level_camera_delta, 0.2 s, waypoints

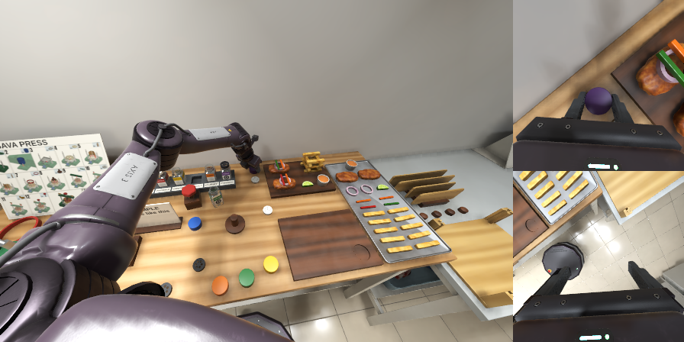R 580 349 31, 0 100 0, 94 0 -34, 110. L -14 599 627, 23 92 31, 80 0 -59, 47. Base. Head 20 44. Camera 618, 0 70 71, 100 0 0

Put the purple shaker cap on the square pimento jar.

R500500500 L500498500500499500497
